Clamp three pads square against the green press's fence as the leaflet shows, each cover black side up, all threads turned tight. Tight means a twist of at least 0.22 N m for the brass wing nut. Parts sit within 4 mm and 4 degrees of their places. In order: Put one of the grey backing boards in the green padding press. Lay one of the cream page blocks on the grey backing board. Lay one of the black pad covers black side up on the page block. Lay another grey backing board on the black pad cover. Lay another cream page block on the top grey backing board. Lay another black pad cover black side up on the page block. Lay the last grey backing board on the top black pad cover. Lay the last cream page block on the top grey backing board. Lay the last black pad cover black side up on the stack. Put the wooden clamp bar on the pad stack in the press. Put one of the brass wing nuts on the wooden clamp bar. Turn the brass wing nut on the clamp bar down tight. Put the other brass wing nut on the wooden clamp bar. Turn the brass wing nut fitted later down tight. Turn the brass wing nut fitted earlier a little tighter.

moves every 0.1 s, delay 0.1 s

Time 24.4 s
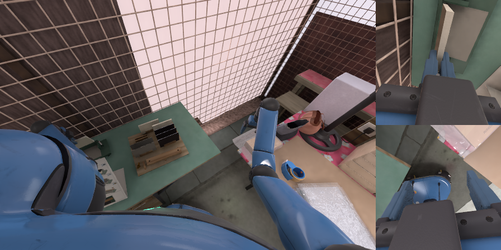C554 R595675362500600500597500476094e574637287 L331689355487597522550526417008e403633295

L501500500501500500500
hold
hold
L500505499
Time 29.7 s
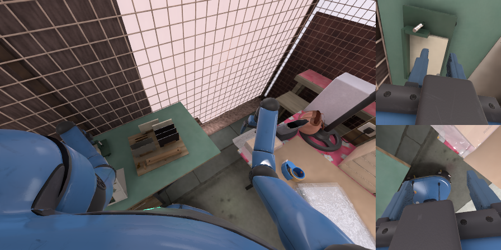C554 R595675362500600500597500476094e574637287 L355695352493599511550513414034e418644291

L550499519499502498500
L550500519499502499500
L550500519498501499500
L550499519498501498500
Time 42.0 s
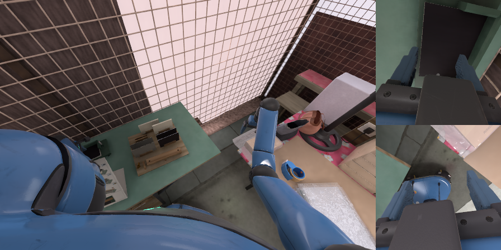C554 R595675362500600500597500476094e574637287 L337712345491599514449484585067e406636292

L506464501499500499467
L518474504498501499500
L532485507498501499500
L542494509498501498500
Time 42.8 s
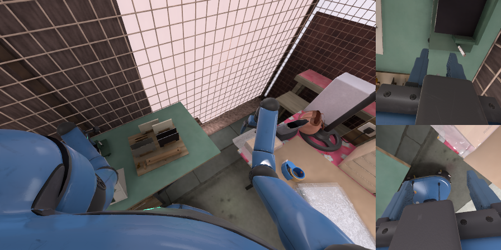C554 R595675362500600500597500476094e573637287 L361695350494599510451488587034e421646289

L550500510498502499500
L549499511498502499500
L549499511498501498500
L550499510498501498500
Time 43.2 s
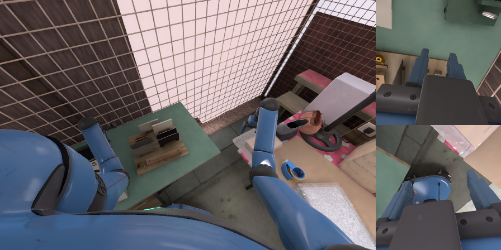C554 R595675362500600500597500476094e574637287 L383695355495600506453492588034e432650288

L550499510498502498500
L550499511497502498500
L549499511497501498500
L547499510498501498500
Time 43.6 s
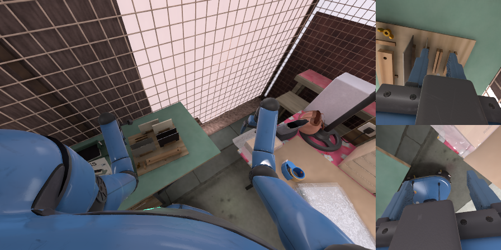C554 R595675362500600500597500476094e573637287 L405694360498600503455497589034e440652288

L542499508498502498500
L531499506
L519499504
L508500502500500499500
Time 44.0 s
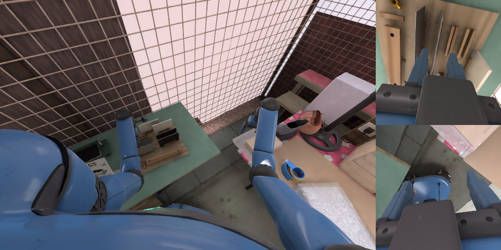C554 R595675362500600500597500476094e573637287 L423694364499600500457500590034e445652288

L502500501
hold
hold
L500507499
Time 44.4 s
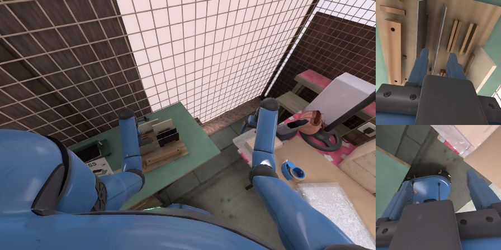C554 R595675362500600500597500476094e574637287 L426694364500600500457500590034e445652289

L500515499
L500520499
L500521500
L500517500
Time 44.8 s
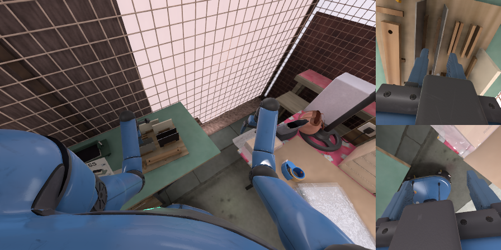C554 R595675362500600500597500476094e573637287 L426700364500600499457501590034e445652288

L500512499
hold
L501501500
L500500500500500500466
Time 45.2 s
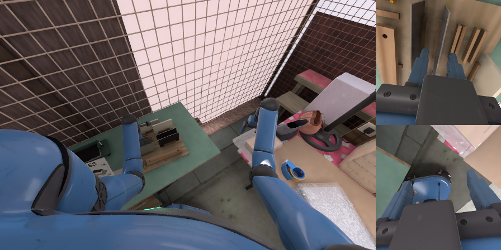C554 R595675362500600500597500476094e574637287 L426705364500600499457501590034e446652287

hold
hold
hold
hold
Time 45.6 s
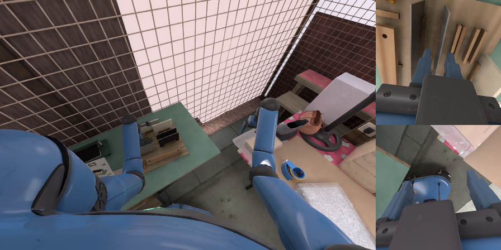C554 R595675362500600500597500476094e574637287 L426705364500600499457501590019e446652287

hold
hold
hold
L501493500
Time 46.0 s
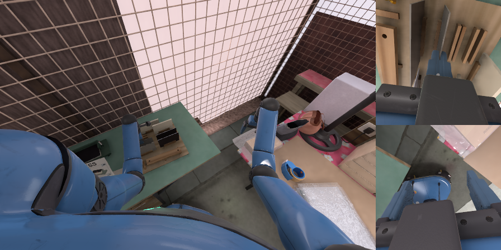C554 R595675362500600500597500476094e574637287 L426705364500600500457501590001e446652287

L501485500
L500473499
L500463499501500500500
L500458501504500501500
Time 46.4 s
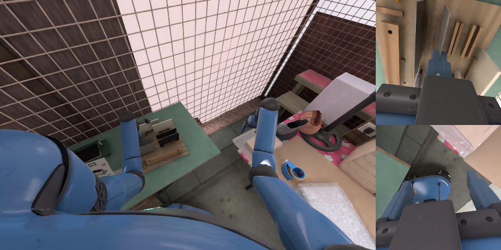C554 R595675362500600500597500476094e574637287 L426697364500600500457500590001e446652288

L499456502508500502500
L498457503511500503500
L493460505513499504500
L479475509507499503500
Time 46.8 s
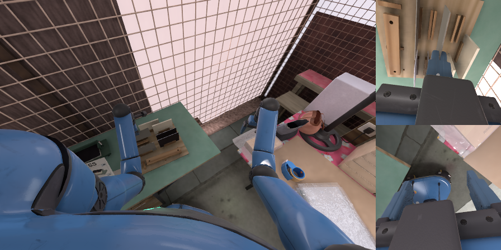C554 R595675362500600500597500476094e573637287 L425677365497599514457486589001e446652287

L464490514500499502500
L454499518495499500500
L450503518492499499500
L449503518494498499500
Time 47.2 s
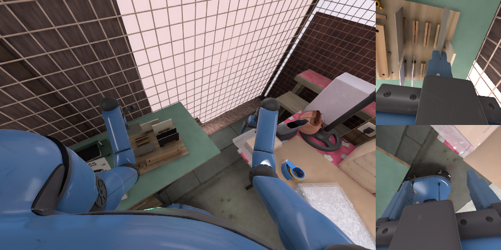C554 R595675362500600500597500476094e573637287 L409673372495599513456486589001e440649295

L449503518497498499500
L450502516500499500500
L450502512502499502500
L450503505504499503500
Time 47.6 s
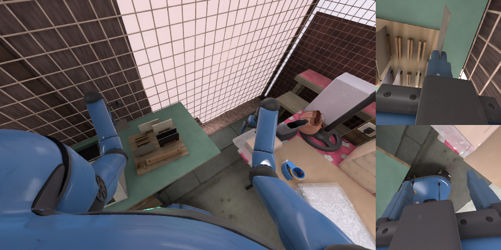C554 R595675362500600500597500476094e574637287 L386675379496600508454491588001e428639306

L451503498504498503500
L452503489504498502500
L453503481504499502500
L454503475504499503500
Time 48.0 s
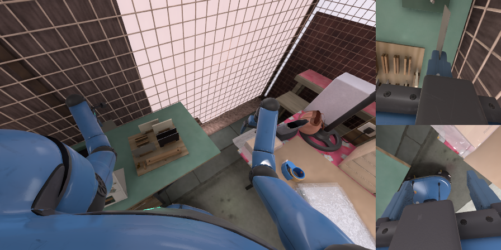C554 R595675361500600500597500476094e574637287 L367676378493599513452485587001e418635307

L455503471504499503500
L455503470504499502500
L455503470504498502500
L458505472503498502500
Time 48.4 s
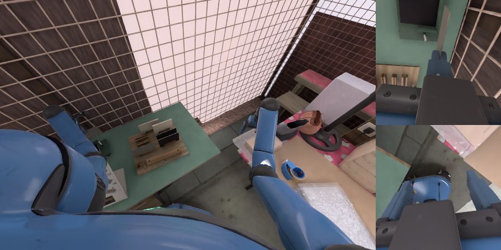C554 R595675362500600500597500476094e573637287 L344678364489597519451478584001e410634301

L464509476502499502500
L477516485
L490522493501500501500
L497520498
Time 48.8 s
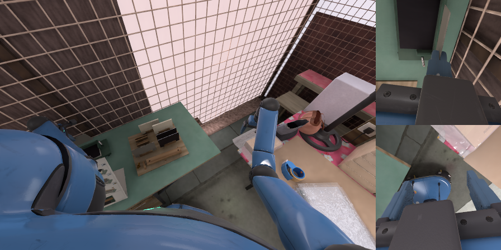C554 R595675362500600500597500476094e574637288 L331684356487597522450475583001e403632296

L500514499
L500506500
hold
hold
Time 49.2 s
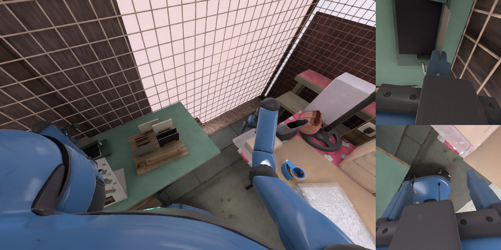C554 R595675362500600500597500476094e573637287 L330689355487597522451474583001e403633295

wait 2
L500504501
L500508502
L499512502
L499514501
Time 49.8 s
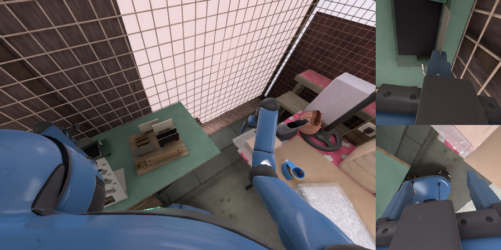C554 R595675362500600500597500476094e573637287 L330691356487597522451474583001e403633295

L499515501
L500513501
L500509501
L500505501500499500540
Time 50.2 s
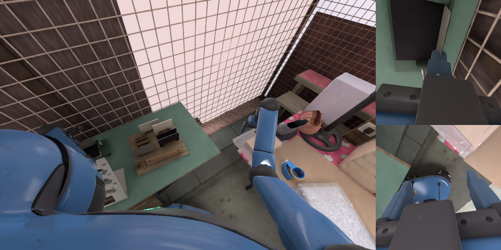C554 R595675362500600500597500476094e574637287 L330697356487597522451474583001e402631296

L500502500500499500540
L500500500500500500540
L500500500500500500540
L500500500500500500540
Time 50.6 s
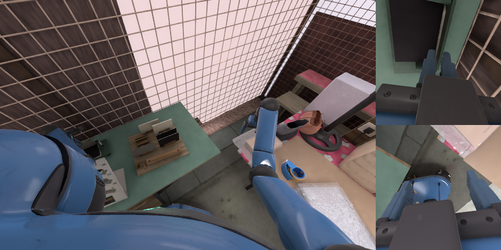C554 R595675362500600500597500476094e574637287 L330699357487597522450474583020e402631297

L500500499500500500532
hold
L500499500
L500500500
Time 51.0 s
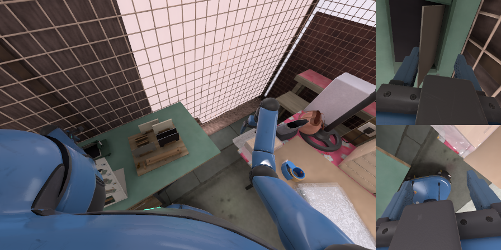C554 R595675362500600500597500476094e574637287 L330699356486597522450474583067e402631297

L503503497
L505506493499500499500
L507509490498500498500
L507511488498500499500
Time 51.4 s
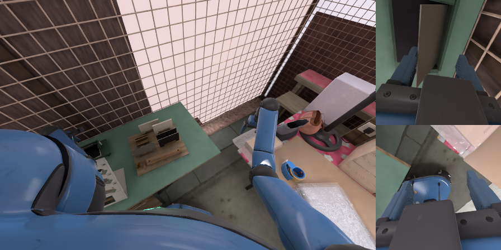C554 R595675362500600500597500476094e574637287 L331700355487597521450475583067e402632296

L507513488498500499500
L507515489498500498500
L506515491498500498500
L504513493498500499500
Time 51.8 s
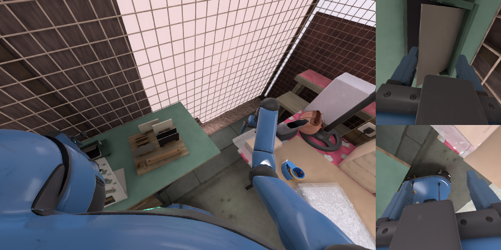C554 R595675362500600500597500476094e573637287 L334706350490598518449479584067e404635294

L503513494498500499500
L503513495498500499500
L502510497
L501508498499500500500
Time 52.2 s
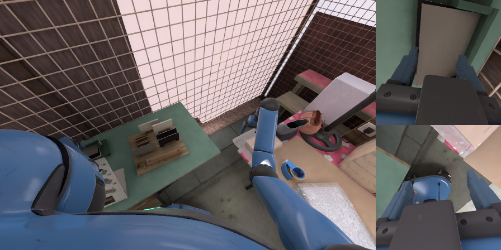C554 R595675362500600500597500476094e574637287 L336712347491598515449482584067e404634294

L501509498499500499500
L501509499499500499500
L502506497
L503501496
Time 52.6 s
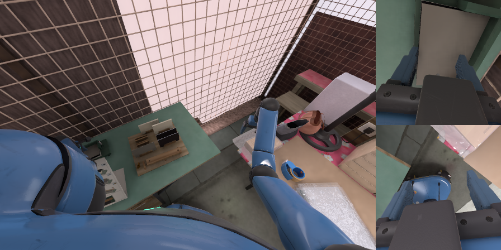C554 R595675362500600500597500476094e573637287 L336717347492599514449484584067e402633295

hold
hold
hold
hold
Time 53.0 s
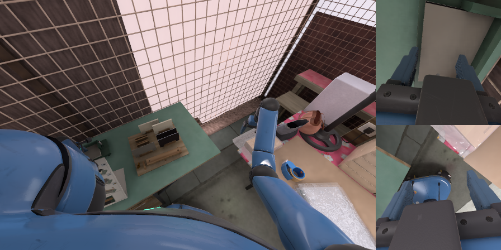C554 R595675362500600500597500476094e573637287 L337717346492599514449484584067e404634294

L500494499
L500486499
L500474500
L501464500500500500474
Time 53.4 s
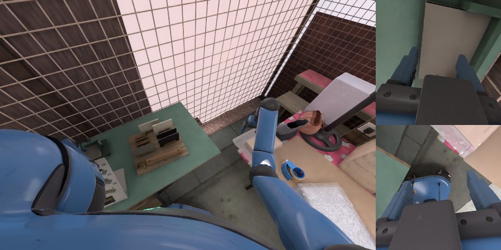C554 R595675362500600500597500476094e574637287 L337714345492599514449484584067e405635293

L504462502
L509466506499501500500
L522478513
L535489521498501499500
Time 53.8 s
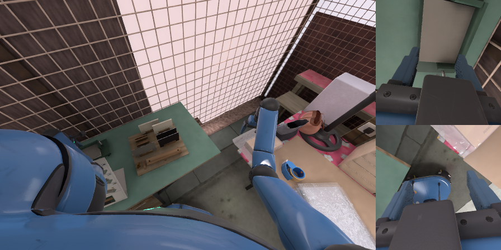C554 R595675362500600500597500476094e573637288 L339698347492599513449484585057e408638292

L543496526498501498500
L545499528498501498500
L546500527498502499500
L546499527498502499500
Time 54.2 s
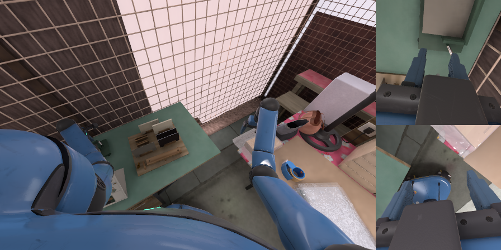C554 R595675362500600500597500476094e573637287 L356695357494599511450487586041e417642295

L545499527498501499500
L545500527498501498500
L546499528498502498500
L545499528
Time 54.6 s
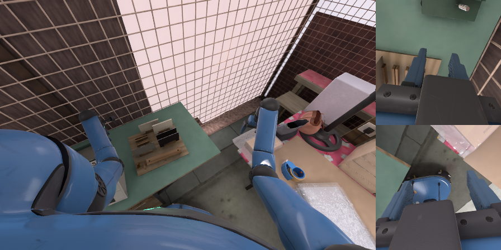C554 R595675362500600500597500476094e574637287 L377695369495600508452491587041e425643299

L546499527498501499500
L546499527498501498500
L545498528499502498500
L545499527498502499500
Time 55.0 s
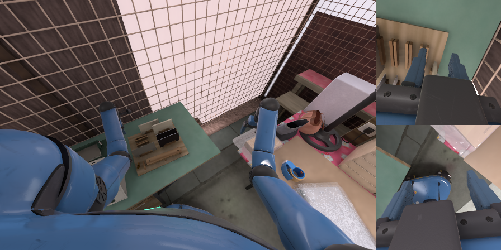C554 R595675362500600500597500476094e573637287 L397695382497600505454495588041e432641306

L545499527498501499500
L545499527498501499500
L544499527499501499500
L540499525499501499500
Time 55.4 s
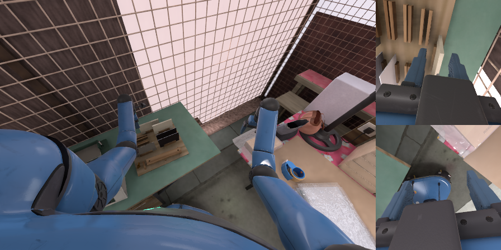C554 R595675362500600500597500476094e574637287 L415695392498600502455498589041e439636316

L529498517499501499500
L518498511500501499500
L509499505
hold
